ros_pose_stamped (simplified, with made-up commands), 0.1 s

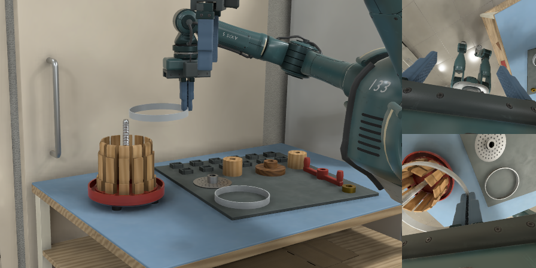R 491 -437 239, -2 -1 -100, -93 -37 2, 2. L 397 125 415, 0 0 -100, 0 -100 0, 110. Base. Camera 326 1071 508, 8 -97 -22, -100 -9 2
right_pose: {position: {x: 0.4914, y: -0.4367, z: 0.2391}, orientation: {x: 0.828, y: -0.561, z: -0.004, w: 0.008}}
right_gripper: {position: 0.0020}
left_pose: {position: {x: 0.3974, y: 0.1248, z: 0.4147}, orientation: {x: -1.000, y: 0.000, z: -0.001, w: 0.000}}
left_gripper: {position: 0.1100}
base: {forward: 0.0000, left: 0.0000, turn_left: 0.000}

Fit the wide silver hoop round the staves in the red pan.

right_pose: {position: {x: 0.5385, y: -0.4103, z: 0.2383}, orientation: {x: 0.779, y: -0.627, z: -0.001, w: 0.007}}
right_gripper: {position: 0.0000}
left_pose: {position: {x: 0.3974, y: 0.1251, z: 0.4147}, orientation: {x: -1.000, y: 0.000, z: 0.000, w: 0.000}}
